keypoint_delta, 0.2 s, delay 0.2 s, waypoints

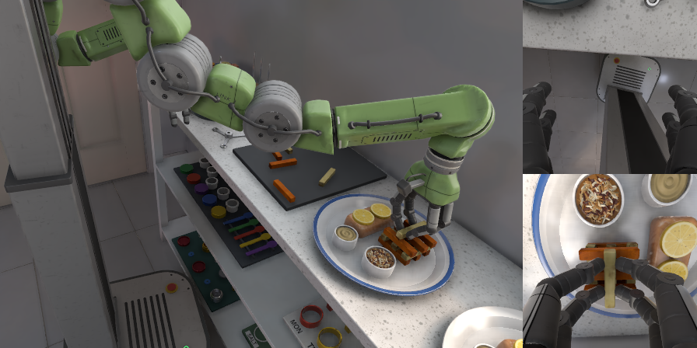R 348 491 548, -1 100 0, -50 -1 87, 10, tips 18 -12 146, 18 14 146, -18 13 146, -18 -13 146. L -221 495 981, 0 100 0, 56 0 -83, 126, tips 18 74 147, 18 -74 147, -18 -74 147, -18 74 147. Base. Camera 565, 5 58 81, 100 -9 0

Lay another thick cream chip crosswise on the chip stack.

R500506499498500506502500498t501499500r500500500 L500500500499500500501500501 B500500500
